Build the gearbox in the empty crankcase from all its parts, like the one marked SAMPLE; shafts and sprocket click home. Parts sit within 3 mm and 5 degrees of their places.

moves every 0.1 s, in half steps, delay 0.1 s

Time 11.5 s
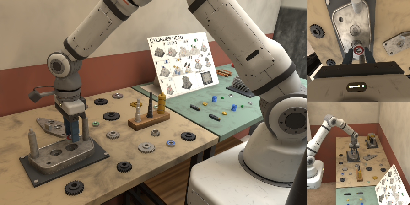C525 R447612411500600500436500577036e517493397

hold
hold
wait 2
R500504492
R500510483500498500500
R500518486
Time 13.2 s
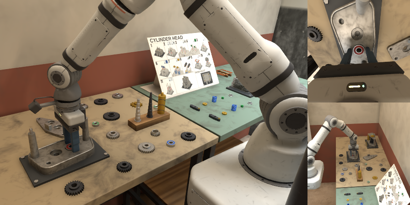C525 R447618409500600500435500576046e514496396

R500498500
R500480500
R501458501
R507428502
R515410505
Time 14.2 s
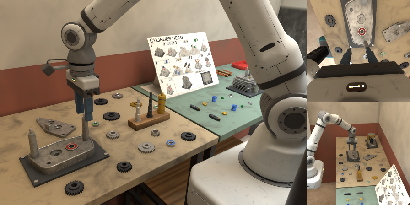C525 R460592413499600500435500576046e532480395

R604506527
R606522529501502499500
R606528529
R603532529
R603530529
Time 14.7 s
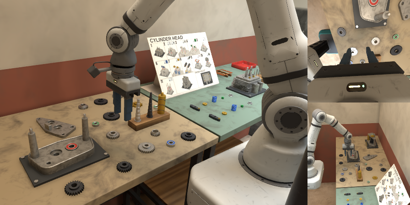C525 R487596420500600500436499577046e548472396

R603530529
R604530527
R601530527
R597532526
R579540521
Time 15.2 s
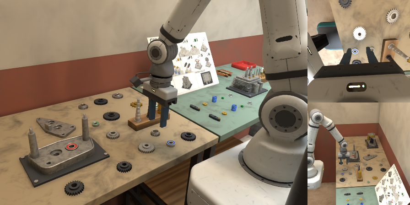C525 R514604428500600500436499577046e558469399

R556546515
R531548509
R513542504
R504530501
R500516500
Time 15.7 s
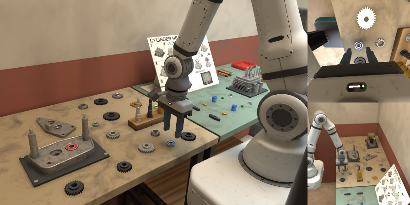C525 R524616431500600500436500577046e556471406

R500506500
hold
hold
hold
R499516499500500500497
R499532499
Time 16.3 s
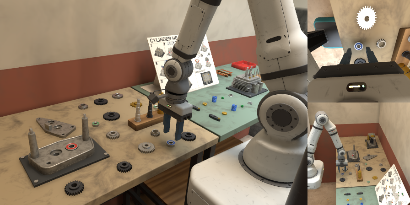C525 R524617431500600501436500577046e554473408

R499536499
R500528500
R501516499
R500506500
hold
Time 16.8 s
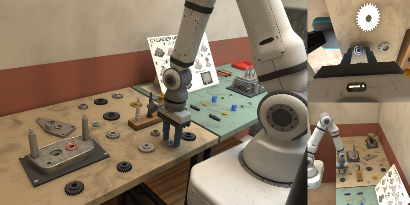C525 R524624431500600500436500577043e547477413

hold
R500500500500500500479
hold
hold
hold
hold
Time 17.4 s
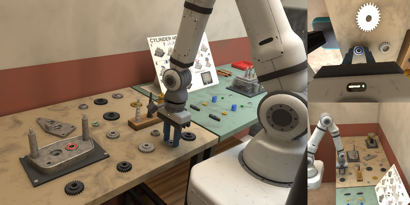C525 R524624431500600500436500577032e547477413

hold
R500488500
R497472500
R487458496
R475450491
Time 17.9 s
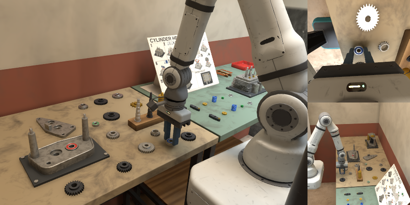C525 R524622431500600500436500577031e549475411

R454454484
R431466478
R413474473
R403478469
R402476467
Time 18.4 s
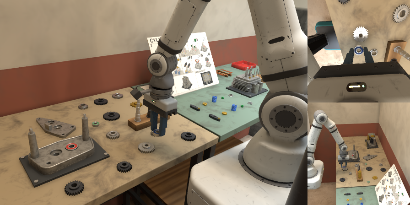C525 R510611426501600501436500577031e551472402

R402476467
R402476467
R400478466
R400478466
R402478467
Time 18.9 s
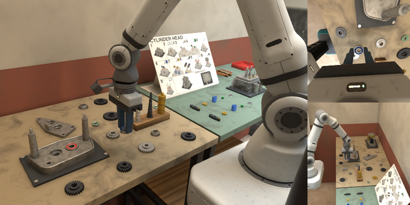C525 R484605417501600501436500577031e541476397

R400476468
R400476468
R402478467
R402480467
R409492469
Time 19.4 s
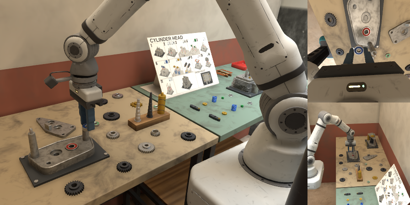C525 R457599408501600501436500577031e529482394

R423512475499498501500
R442534481
R459552487
R476558492
R489550497
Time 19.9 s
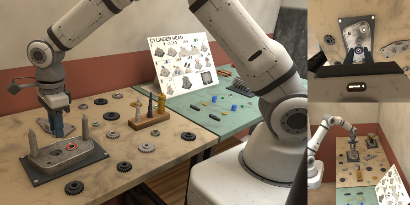C525 R439604402500600500435500576031e516493392

R497534500
R501520499
R501510499
hold
hold
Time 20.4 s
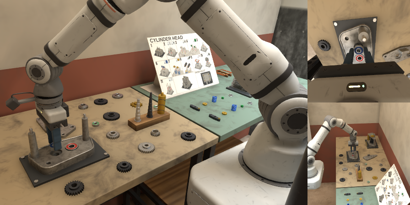C525 R438613401500600500435500576031e512498392

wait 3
R500508500
R500518500
R501522499
R501518499
R500514500
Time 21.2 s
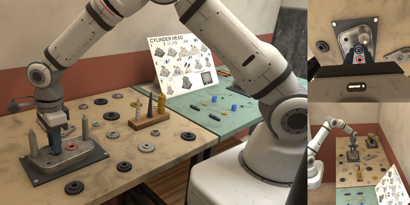C525 R438616401500600500435500576031e510499392

R500512500
R500508500
hold
hold
R500502500500500500510
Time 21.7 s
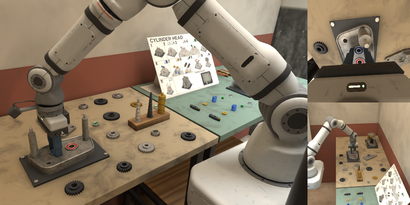C525 R438618401500600500435500576031e509500392

R500502500500500500509
hold
hold
R503492500
R503472500
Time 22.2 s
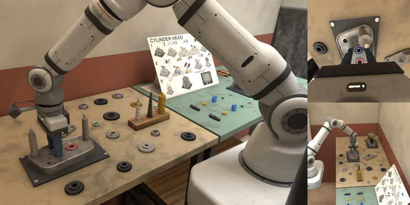C525 R438618401500600500435500576040e509500392

R503444503
R508420509
R519412520
R535416533
R549430548
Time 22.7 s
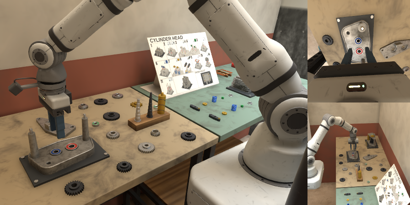C525 R441601404499600500435500576040e517492392

R561448561
R569466569
R575482575
R576490576
R578494575
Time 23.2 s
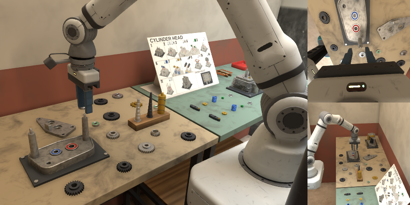C525 R458591421499600500435500576040e532481398

R578494575
R576494576
R576492576
R576492574501502499500
R576494574
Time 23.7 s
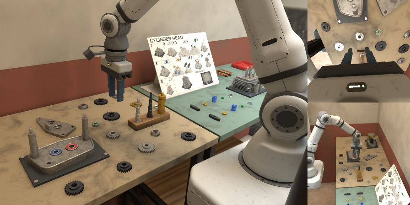C525 R478589442499600500435500576040e544476405

R576494576
R576494576
R575492575
R567494566
R554496553
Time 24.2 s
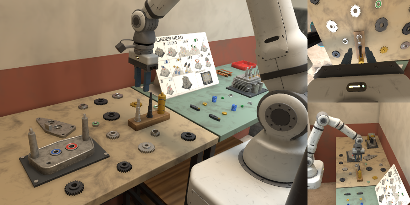C525 R498587462500600500436500577040e554473411

R538502536
R521512519
R508518509
R501516504500500500500
R500510500
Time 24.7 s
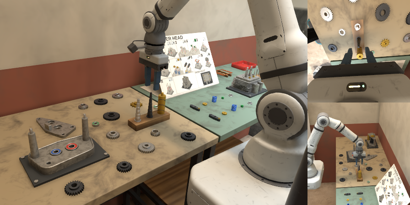C525 R505590469500600500436500577040e556474414

hold
hold
hold
R499514499500500500496
R497532497
R497554497
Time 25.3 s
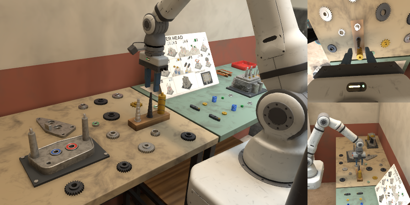C525 R505592468500600500436500577039e555474415

R499568499
R501570499
R501560499
R501544499
R500528500
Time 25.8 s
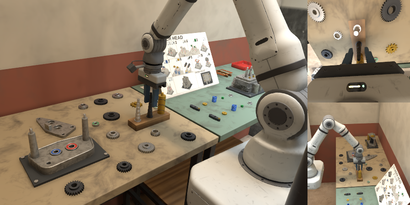C525 R505608468500600500436500577036e549480422

R500514500
hold
hold
hold
R500498500500500500472
hold
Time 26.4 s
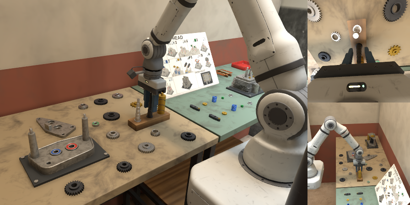C525 R505612468500600500436500577036e547482424

R500500500
hold
hold
hold
R500490500
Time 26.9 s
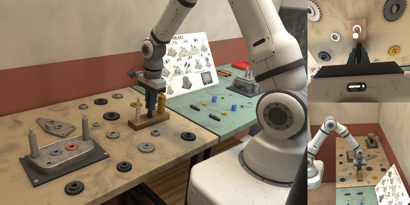C525 R505612468500600500436500577015e547482424

R500472500
R500450500
R499430499
R492414491
R482404481
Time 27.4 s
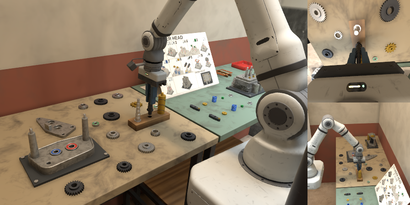C525 R505602468500600500436500577015e551478420

R468404467
R454416455
R440434441
R431456431
R425474425
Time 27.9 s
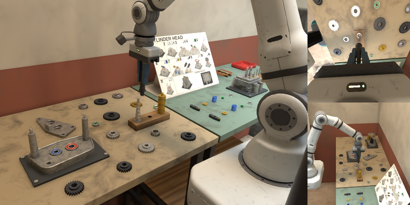C525 R495580458500600501436500577015e556472407

R422490422
R421498421
R421500421
R421500421
R421498421
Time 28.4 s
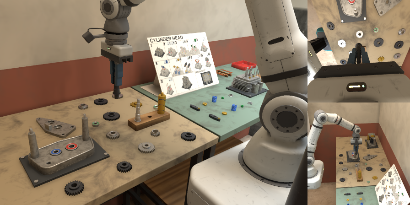C525 R475577437500600501436500577015e548473401

R424504421
R422512422
R428528428
R437546438500498500500
R454566452
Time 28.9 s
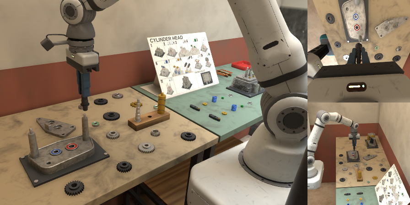C525 R455579417500600500436500577015e535479396

R469582468
R483578483
R493560493
R499538499
R500522500
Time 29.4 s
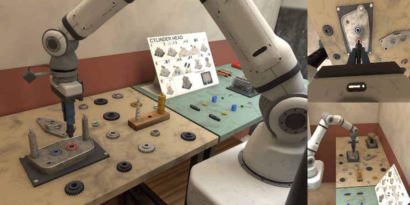C525 R447598409500600500435500576015e523487394

R500512500
hold
hold
hold
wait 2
R501510501
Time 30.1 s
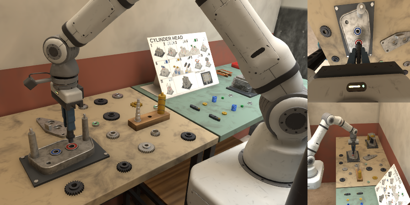C525 R447601409500600500435500576015e521488395

R501522501
R500526500
R500522500
R501520499
R500518500
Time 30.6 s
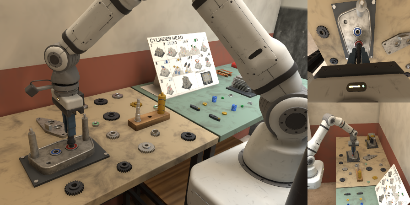C525 R447607409500600500435500576015e519490395

R500518500
R500518500
R501518499
R501524499
R501524499
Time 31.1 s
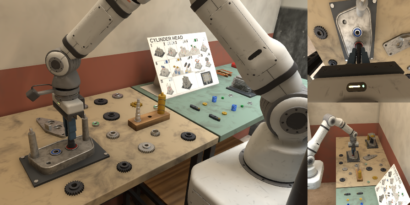C525 R447610409499600501435499576015e518492395

R500522500
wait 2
R500510500
R500500500
R501496501
R500494500
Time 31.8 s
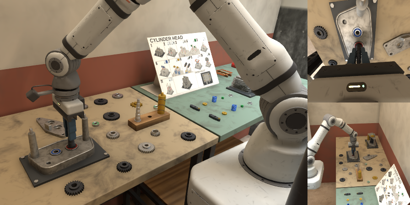C525 R447610409500600500435499576015e518492396

R500492500
hold
R500496500
R500498500
hold
hold
R500500500500500500521
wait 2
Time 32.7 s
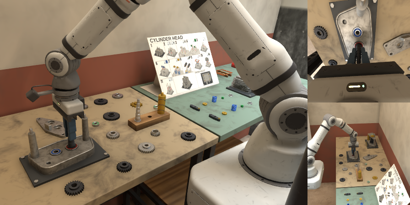C525 R447610409500600500435500576016e518492396

hold
R503500500
hold
R500488500
R500468500
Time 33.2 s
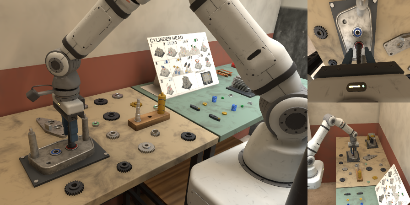C525 R447610409500600500435500576036e518492396

R504442504
R511418512
R524412524
R539422540
R554446556
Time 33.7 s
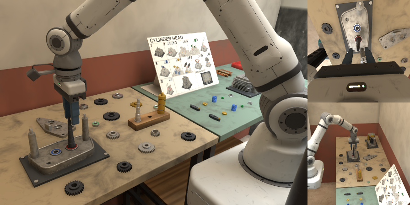C525 R449594411500600500435499576036e526484395

R567470569
R575490578
R579502582
R579508582500502500500
R579510582
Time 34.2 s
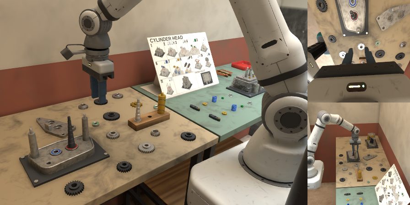C525 R467587430500600500435500576036e540477401

R579510582
R578510583
R574510576
R564508566
R546510548
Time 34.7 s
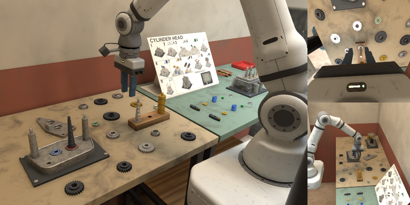C525 R487589452499600500436500577036e549475409

R526518527
R511520512
R503516503
R500510500
hold
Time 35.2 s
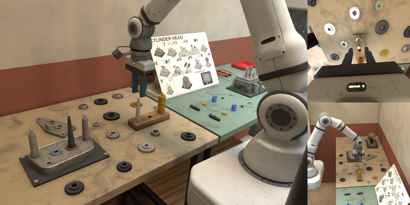C525 R494593459500600500436500577036e550475413

hold
hold
R500520500
R500544500
R500566500
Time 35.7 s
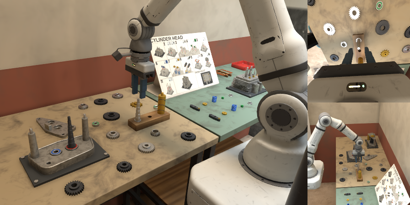C525 R494595459500600500436499577036e549476413

R500572500
R500562500
R500542500
R500520500
hold
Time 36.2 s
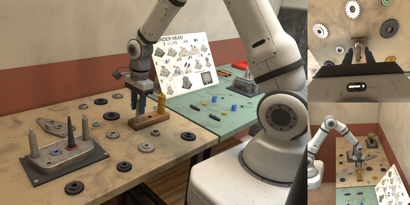C525 R494611459500600500436500577036e542482420

hold
hold
hold
R500498500500500500472
hold
hold
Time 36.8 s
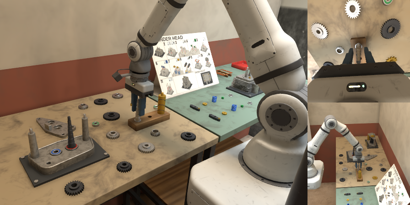C525 R494612459500600500436500577029e541483420

hold
hold
hold
R500496500
R500480500
R500462500
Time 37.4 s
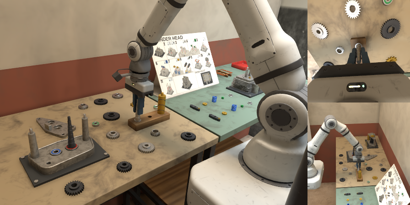C525 R494612459500600500436500577015e541482420

R501446499
R499442499
R496442496
R490446490
R475458474
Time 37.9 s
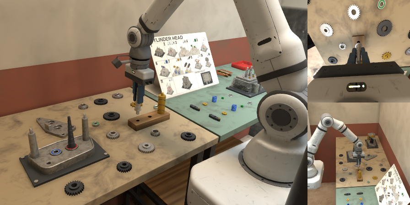C525 R493599458499600500436499577015e547477415

R458468457
R442472440
R431468428
R422466422
R421466421
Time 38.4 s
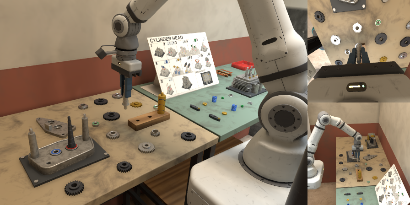C525 R481589446500600501436499577015e546475407

R424468421
R424468421
R424466421
R422466422
R422468422
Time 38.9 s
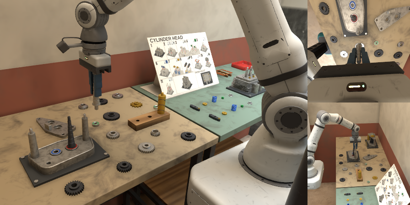C525 R461581425500600501436499577015e539477398

R424472424
R431486428500498500500
R440506438
R454536455
R468562470
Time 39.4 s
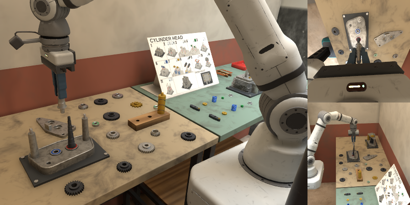C525 R442576405500600501435500576015e528483392

R485584484
R494592494
R501578499
R501556499
R500530500
